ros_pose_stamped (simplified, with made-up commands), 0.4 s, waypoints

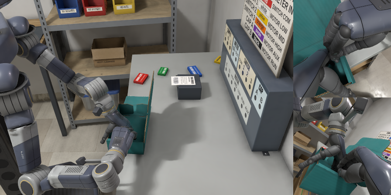R 414 -279 886, 32 63 -71, 32 63 71, 0, tips 15 46 122, 22 55 125, 4 51 125, -13 51 121, -28 53 109. L 387 -253 834, -30 -17 -94, -92 31 24, 96, tips 16 10 124, 20 -102 125, 4 -100 125, -13 -96 122, -27 -96 106. Base. Camera 340 -991 1614, 18 77 -61, 96 -26 -4
right_pose: {position: {x: 0.4137, y: -0.2785, z: 0.8862}, orientation: {x: 0.217, y: 0.898, z: 0.372, w: 0.088}}
right_gripper: {position: 0.0000}
right_thumb: {thumb_x: 0.0148, thumb_y: 0.0458, thumb_z: 0.1225}
right_index: {index_x: 0.0216, index_y: 0.0554, index_z: 0.1253}
right_middle: {middle_x: 0.0037, middle_y: 0.0507, middle_z: 0.1251}
right_ring: {ring_x: -0.0125, ring_y: 0.0509, ring_z: 0.1214}
right_little: {little_x: -0.0277, little_y: 0.0526, little_z: 0.1092}
left_pose: {position: {x: 0.3866, y: -0.2527, z: 0.8336}, orientation: {x: 0.585, y: -0.792, z: -0.022, w: 0.174}}
left_gripper: {position: 0.0960}
left_thumb: {thumb_x: 0.0157, thumb_y: 0.0104, thumb_z: 0.1235}
left_index: {index_x: 0.0200, index_y: -0.1024, index_z: 0.1253}
left_middle: {middle_x: 0.0038, middle_y: -0.1001, middle_z: 0.1254}
left_ring: {ring_x: -0.0126, ring_y: -0.0956, ring_z: 0.1216}
left_little: {little_x: -0.0274, little_y: -0.0960, little_z: 0.1061}
base: {forward: 0.0000, left: 0.0000, turn_left: 0.000}

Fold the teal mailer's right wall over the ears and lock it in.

right_pose: {position: {x: 0.4140, y: -0.2782, z: 0.8730}, orientation: {x: 0.217, y: 0.899, z: 0.371, w: 0.088}}
right_gripper: {position: 0.0001}
right_thumb: {thumb_x: 0.0170, thumb_y: 0.0648, thumb_z: 0.1142}
right_index: {index_x: 0.0206, index_y: 0.0429, index_z: 0.1209}
right_middle: {middle_x: 0.0047, middle_y: 0.0438, middle_z: 0.1222}
right_ring: {ring_x: -0.0125, ring_y: 0.0513, ring_z: 0.1215}
left_pose: {position: {x: 0.3865, y: -0.2529, z: 0.8331}, orientation: {x: 0.584, y: -0.792, z: -0.022, w: 0.175}}
left_gripper: {position: 0.0952}
left_thumb: {thumb_x: 0.0155, thumb_y: 0.0093, thumb_z: 0.1238}
left_index: {index_x: 0.0206, index_y: -0.1014, index_z: 0.1258}
left_middle: {middle_x: 0.0037, middle_y: -0.1001, middle_z: 0.1254}
left_ring: {ring_x: -0.0126, ring_y: -0.0961, ring_z: 0.1216}
left_little: {little_x: -0.0278, little_y: -0.0966, little_z: 0.1062}
base: {forward: 0.0000, left: 0.0002, turn_left: 0.000}
